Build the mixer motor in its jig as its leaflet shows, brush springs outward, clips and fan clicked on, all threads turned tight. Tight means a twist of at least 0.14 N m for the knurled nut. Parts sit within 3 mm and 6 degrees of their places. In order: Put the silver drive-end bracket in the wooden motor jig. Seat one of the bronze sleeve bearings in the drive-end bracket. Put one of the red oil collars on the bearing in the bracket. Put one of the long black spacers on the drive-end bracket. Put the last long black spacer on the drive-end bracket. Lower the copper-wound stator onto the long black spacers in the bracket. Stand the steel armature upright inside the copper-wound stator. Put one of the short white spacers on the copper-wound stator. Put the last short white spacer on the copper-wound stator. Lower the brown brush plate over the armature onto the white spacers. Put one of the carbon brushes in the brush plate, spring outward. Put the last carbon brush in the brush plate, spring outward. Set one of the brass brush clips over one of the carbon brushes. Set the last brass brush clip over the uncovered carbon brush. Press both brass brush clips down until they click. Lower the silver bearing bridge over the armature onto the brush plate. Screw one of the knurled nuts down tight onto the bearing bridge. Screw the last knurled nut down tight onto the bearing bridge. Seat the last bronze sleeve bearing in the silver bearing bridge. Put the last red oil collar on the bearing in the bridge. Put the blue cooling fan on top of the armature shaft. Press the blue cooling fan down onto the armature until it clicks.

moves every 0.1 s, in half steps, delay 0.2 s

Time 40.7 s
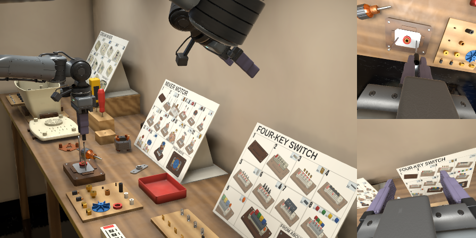C518 R538559546566565536541509409094e516515444 L418635640501600500544500410012e361562575

L500500498
L498502498
L498508498
L500514500
L502520500
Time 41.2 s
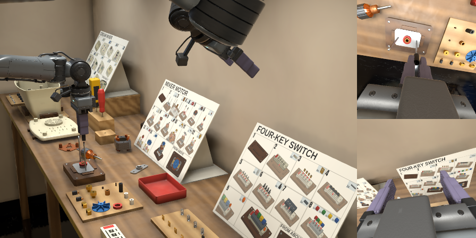C518 R538559546566565536541509409094e516515444 L417636640500600500544500410012e361562575

L502524500
L500536500
L500546500
L500552500
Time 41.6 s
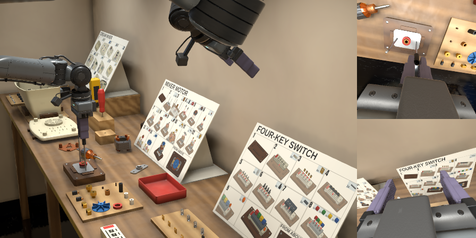C518 R538559546566565536541509409094e516515444 L417642640500600500544500410012e359562578

L500554500
L500552502
L500550500
L500546500
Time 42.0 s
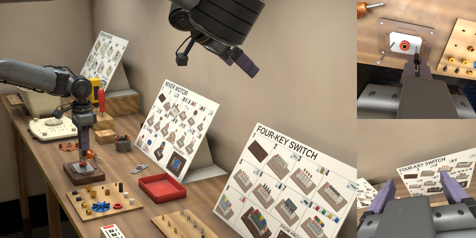C518 R538559546567565536541509409094e516515444 L417653640500600500544500410012e359561584

L500540500
L500528500
L500518500
hold
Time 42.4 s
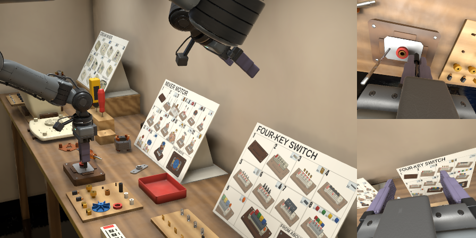C518 R538559546567565536541509409094e516515444 L418663640500600500544500410012e362561588

hold
hold
L498504500500500500510
L498504500500500500506
hold
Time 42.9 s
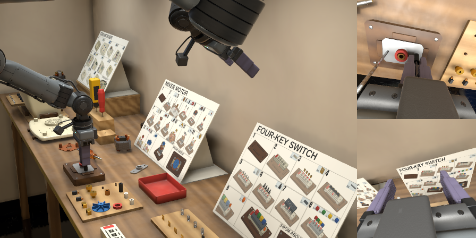C518 R538559546566565536541509409094e516515444 L417664640501600500544500410012e362561588

L500502500
L502490500
L502478500
L500464500
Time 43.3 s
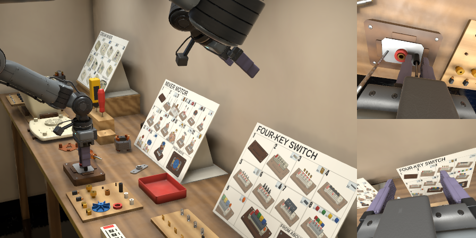C518 R538559546567565536541509409094e516515444 L417663640501600500544500410018e362561588

L498448500
L500438498
L500436498
L502436500
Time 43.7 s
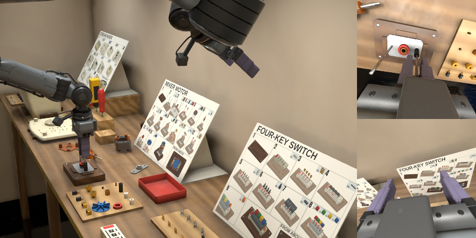C518 R538559546566565537541509409094e516515444 L417652640501600500544500410018e359561583

L504438496
L519456483
L542488460
L559520447500500500507
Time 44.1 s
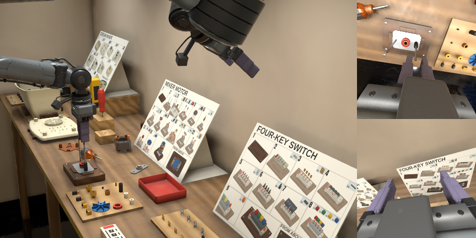C518 R538559546566565537541509409094e516515444 L419640638501600500544500410018e360562576

L563542443
L559552445
L559554445
L561554445500500500500
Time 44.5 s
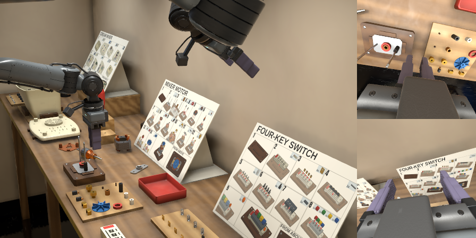C518 R538559546567565536541509409094e516515444 L432648626501600500544500410020e361562580

L561554445
L556548449
L548542456
L536532468
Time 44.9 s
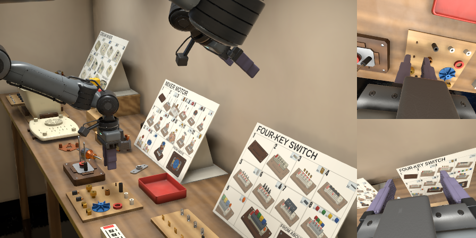C518 R538559546567565536541509409094e516515444 L445659614500600500544500410025e372562583

L523520477
L513510487
hold
hold
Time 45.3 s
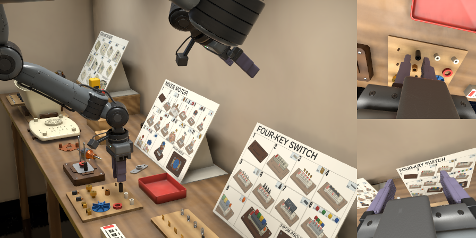C518 R538559546567565536541509409094e516515444 L451665609500600500544500410025e378561583

L500500500
hold
L500506500
L500514500
L502518500
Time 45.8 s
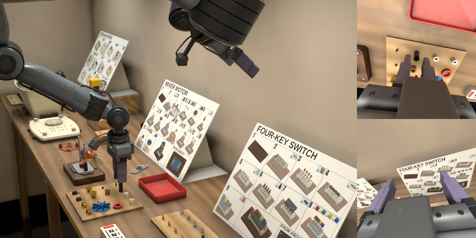C518 R538559546566565536541509409094e516515444 L451665609500600500544500410025e379561584

L502516500
L500510500
hold
hold
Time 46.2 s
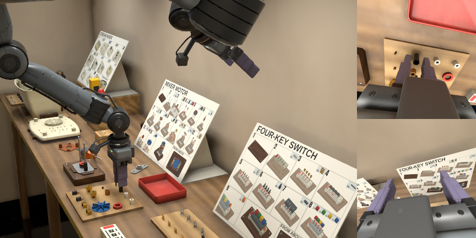C518 R538559546567565536541509409094e516515444 L451669609500600500544500410025e381561584

L500500500500500502475
hold
hold
hold
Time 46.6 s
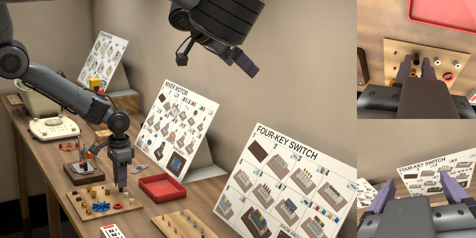C518 R538559546566565536541509409094e516515444 L451669608500600500544500410024e382561585

hold
hold
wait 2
L500486500
L500470502
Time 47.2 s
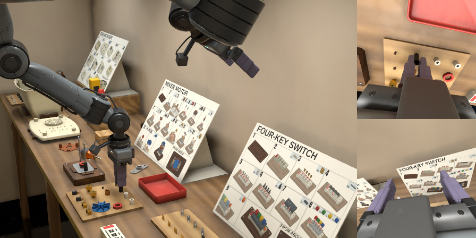C518 R538559546566565536541509409094e516515444 L451669609500600500544500410012e382561585

L490456510
L479448521
L462446540
L451448556
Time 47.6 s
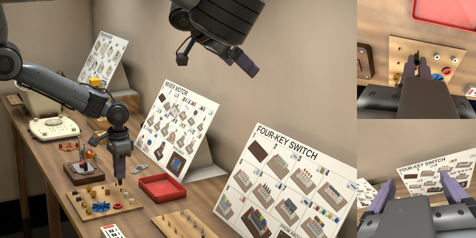C518 R538559546566565537541509409094e516515444 L449659611500600500544500410012e374562583

L445448563
L443446563
L443446563
L443448563
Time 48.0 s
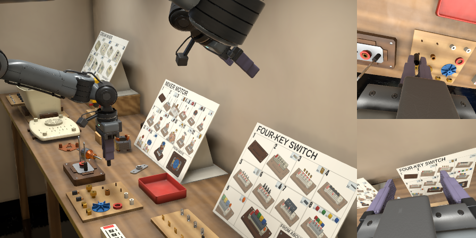C518 R538559546566565537541509409094e516515444 L438647624500600500544500410012e365562581

L443450563
L443452565
L439466567
L439480569
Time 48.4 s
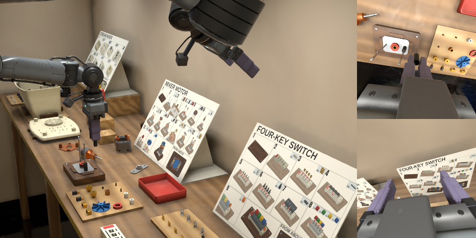C518 R538559546566565537541509409094e516515444 L425636638500600500544500410012e363562577

L445494561
L455502552
L468508535
L481512521
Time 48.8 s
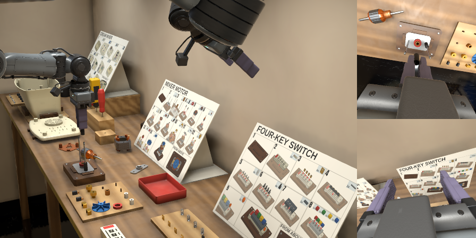C518 R538559546566565537541509409094e516515444 L413634651500600500544500410012e365562580

L492508510
L498502504
hold
hold
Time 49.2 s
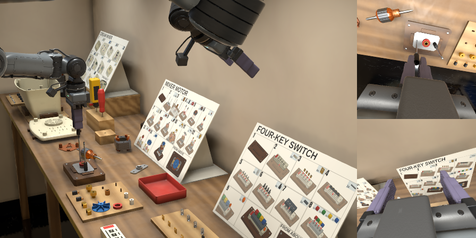C518 R538559546566565536541509409094e516515444 L410636655500600500544500410012e364562582

L500508500
L500514500
L500518500500500498500
L500524500
L500536500
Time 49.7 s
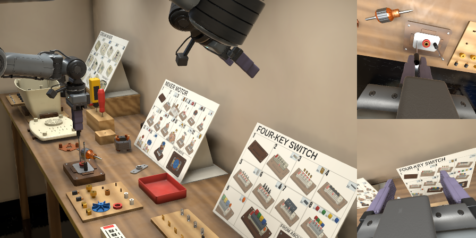C518 R538559546566565536541509409094e516515444 L410638654500600500544500410012e364562583

L500546500
L500552500
L500554498
L500554498
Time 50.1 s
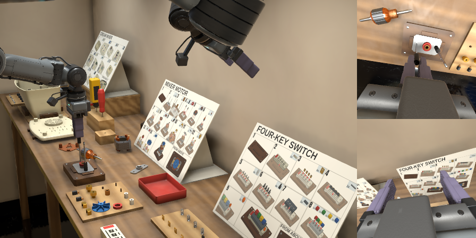C518 R538559546566565536541509409094e516515444 L410646654500600500544500410012e362561587

L500552500
L500546500
L498540502
L500530500
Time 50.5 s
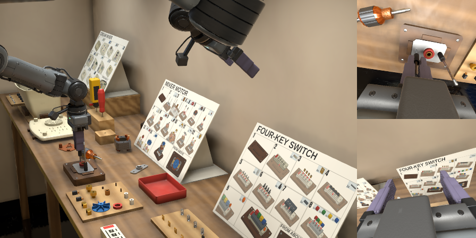C518 R538559546567565536541509409094e516515444 L410659654500600500544500410012e363560592

L500518500
L500508500
hold
hold
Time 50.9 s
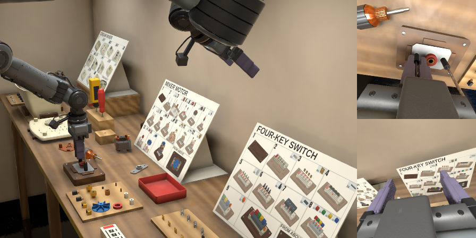C518 R538559546566565536541509409094e516515444 L410664655501600500544500410012e365560595

L500500500
hold
hold
hold
L500500500500500500510
L500500500500500500506
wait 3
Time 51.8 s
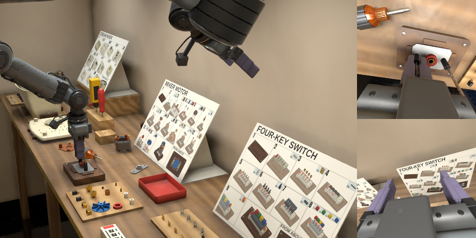C518 R538559546566565536541509409094e516515444 L410664655500600500544500410022e365560595

hold
L500496500
L500482500
L500466498
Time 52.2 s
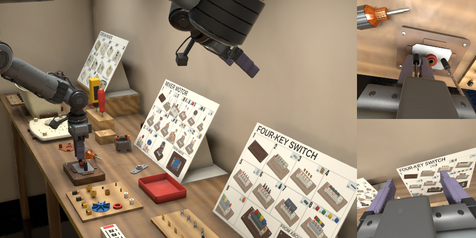C518 R538559546566565536541509409094e516515444 L410663655500600500544500410018e364560595

L500450498
L500440498
L500434500
L500434504
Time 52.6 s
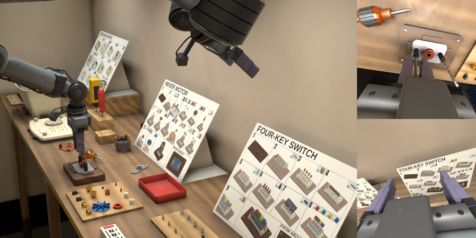C518 R538559546566565536541509409094e516515444 L410653654501600501544500410018e361561589

L504436508
L511436519
L526438539498504500500
L537438560498508500540
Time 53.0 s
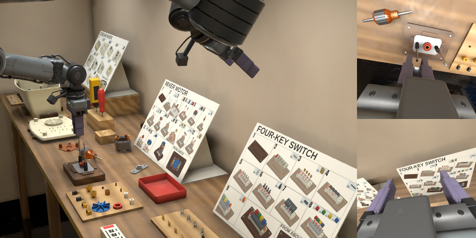C518 R538559546566565536541509409094e516515444 L411638656501600501544500410018e364562585

L541438568500508502540
L541438568500508502540
L541440570500508500540
L541438570500508500540
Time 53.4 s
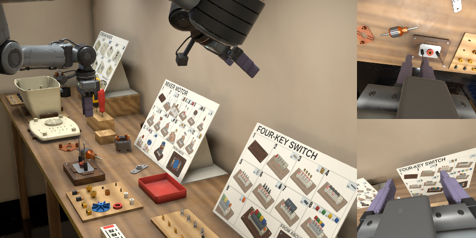C518 R538559546567565536541509409094e516515444 L420625670500600500539500408035e376559596

L541438568500508500540
L541438568500508500536
L541438570500506500500
L541438570500506500500
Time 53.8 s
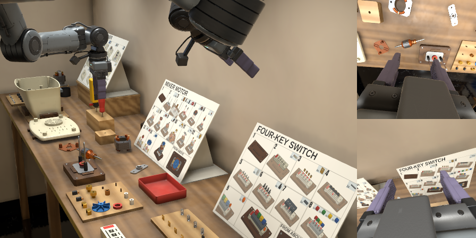C518 R538559546567565536541509409094e516515444 L430609687500600500532499405086e386553610

L541438568500508500500
L539442564502508500500
L533448558502506500500
L526458545500506500500
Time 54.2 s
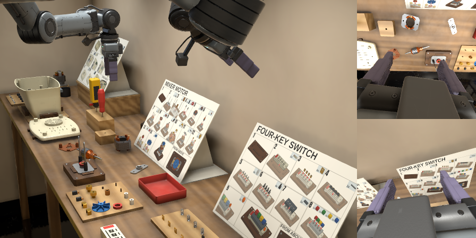C518 R538559546567565537541509409094e516515444 L438597701500600500528500404094e393541625

L519472531
L513484519
hold
hold
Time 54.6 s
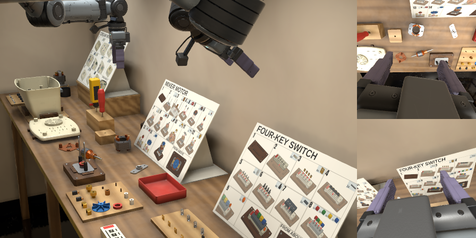C518 R538559546567565536541509409094e516515444 L442591708500600500525500403094e397532633

hold
hold
hold
R500504500 L500502500
R500510500e500510500 L500510500e500508502
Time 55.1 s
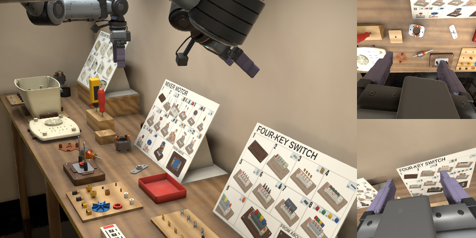C518 R538559546566565536541509409094e516515444 L442591708500600500525500403094e397532633

R500518500e500524502 L500520500e500520502
R500528500e500530500 L500528500e500530500
R500534498e500536500 L500534500e500536500
R500542498e500538498 L500542500e500540500
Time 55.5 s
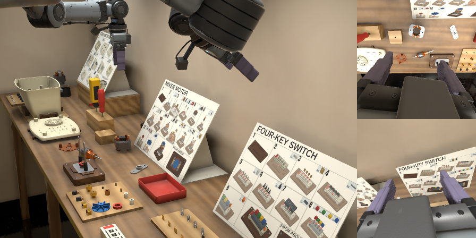C518 R538563546566565537541509409094e516519444 L442595708500600500525500403094e396535634

R500550500e502530492 L500548500e500540500
R502550500e502526490 L500548500e498540500
R500546500e502530494 L500546500e498540500
R498542500e500536498 L500542502e500540500
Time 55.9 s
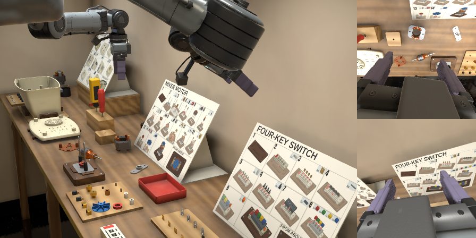C518 R538574546567565536541509409094e516526442 L442605708500600500525500403094e396544634

R500540500e500540498 L500540500e500540500
R500538500e500542500 L500536500e500540500
R500540500e500542500 L500538500e500540500
R500542500e500538498 L500542500e500540500
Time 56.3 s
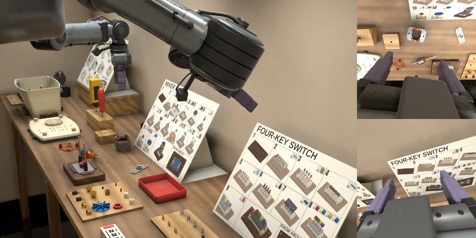C518 R538583546567565536541509409094e516534442 L442614708500600500525500403094e396553634

R500542500e500540500 L500542500e500540500
R500538500e500542502 L500538500e500540500
R500540500e500540500 L500540500e500540500
R500540500e500540500 L500540500e500540500
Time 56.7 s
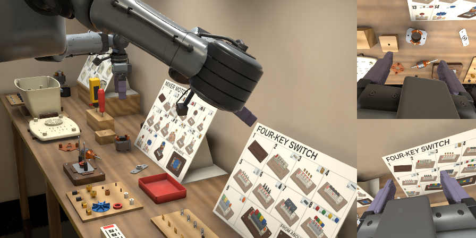C518 R538592546566565536541509409094e516543442 L442623708500600500525500403094e396562634

R500538500e500542502 L500538500e500542500
R500540500e500542500 L500538500e500542500
R500542500e500540500 L500542500e500542500
R500540498e500542500 L500542500e500540500
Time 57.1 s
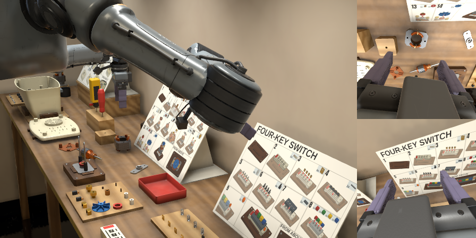C518 R538601546566565537541509409094e516553442 L442632708500600500525500403094e396571634

R500540500e500542500 L500540500e500540500
R500542500e500542500 L500540500e500542500
R500542500e500542500 L500542500e500542500
R500540500e500542500 L500540500e500542500
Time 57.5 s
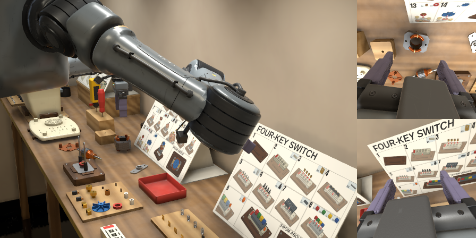C518 R538611546566565536541509409094e516562442 L442642708500600500525500403094e396581634

R500542500e500540500 L500542500e500542500
R500542500e500542500 L500542500e500542500
R500542500e500542500 L500542500e500542500
R500540500e500542500 L500540502e500542500
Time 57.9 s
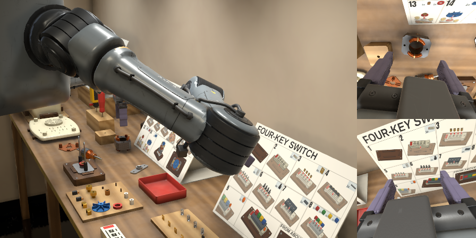C518 R538619546566565536541509409094e516571442 L442651708500600500525500403094e396590634

R500538500e500546502 L500538500e500542498
R500532500e498554508 L500530500e502542498
R500524500e498548510 L500524500e502534498
R500516500e498528506 L500516500e502520500
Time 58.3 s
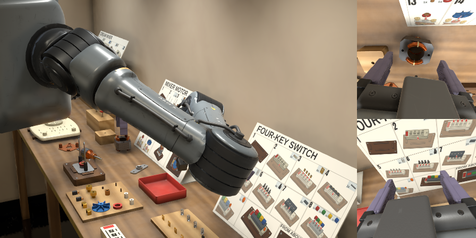C518 R538627546566565537541509409094e516581443 L442659708500600500525500403094e396599634

hold
hold
hold
hold
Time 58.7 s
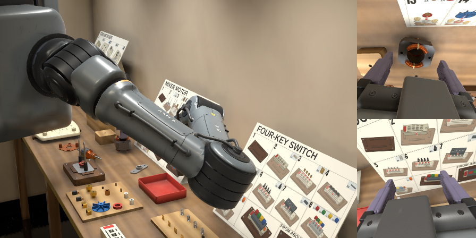C518 R538629546566565536541509409094e516585444 L442661708500600500525500403094e397602634

L500516500
L500530500500502500500
L500538502
L500538502
L502534502
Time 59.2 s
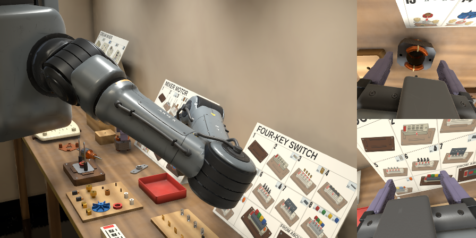C518 R538629546566565536541509409094e516585444 L442666708500600500524500403094e396601635

L502528500
L500516500
hold
hold
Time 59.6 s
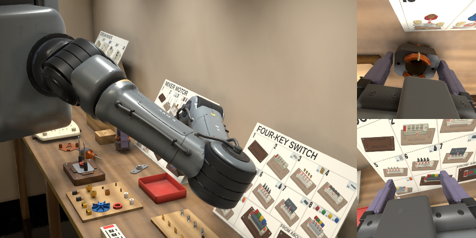C518 R538629546566565536541509409094e516585444 L443672709500600500524500403094e396600636

L500500500500500500475
hold
hold
hold
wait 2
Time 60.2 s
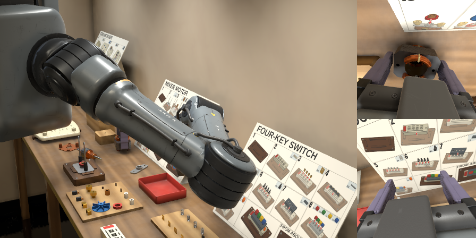C518 R538629546566565536541509409094e516585444 L443672709500600500524500403082e396600636

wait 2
R500498500 L500498500
R500492500e500492500 L500492500e500492500
R500484500e500482500 L500482500e500482500
R500474502e500472500 L502470504e500472500
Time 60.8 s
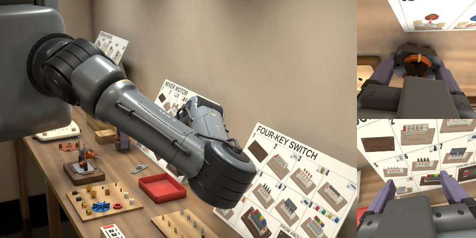C518 R538629546566565537541509409094e516584444 L442672708500600500524500403081e396599636

R500466504e500466500 L502460506502500500500e500464500
R500460502e500462502 L502448504e500460500
R500452502e498470508 L500444502e500462498
R500446502e495480516 L500442502e502462498
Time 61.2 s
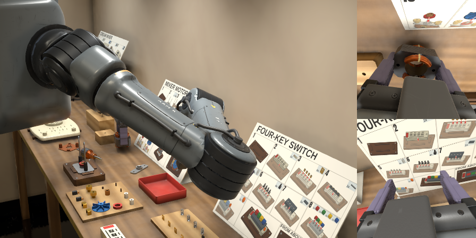C518 R538621546567565536541509409094e516577444 L442664709500600500524500403081e396592636

R500452502e498472510 L502448502e502460500
R500460502e500460502 L502454502e502458500
R500462500e500456498 L500458500e502458500
R500460500e500456498 L500456500e500458500
